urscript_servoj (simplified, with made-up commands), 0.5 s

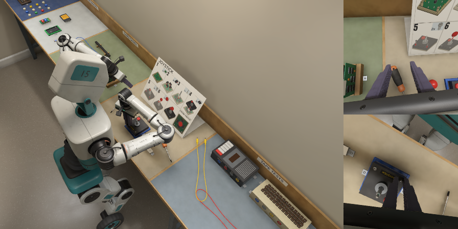R joints 89 9 -80 116 -87 98 -98, 290 20 49, 0 1 -100, -43 90 1, 14. L joints 127 65 -105 138 -92 82 84, 405 232 132, 47 -1 -88, 16 -98 10, 50. Torso joints 288. Base. Camera -99 -915 1483, 36 48 -80, 83 -55 5
right: servoj([1.5537, 0.1588, -1.4045, 2.0294, -1.5160, 1.7168, -1.7156])
right: rq_move(228)
left: servoj([2.2159, 1.1322, -1.8397, 2.4119, -1.6143, 1.4269, 1.4642])
left: rq_move(156)
set_torso([0.288])
set_base([0.000, 0.000, 0.0000])

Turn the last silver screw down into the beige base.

right: servoj([1.5449, 0.1518, -1.3973, 2.0260, -1.5228, 1.7302, -2.3287])
right: rq_move(250)
set_base([0.000, 0.000, -0.0002])
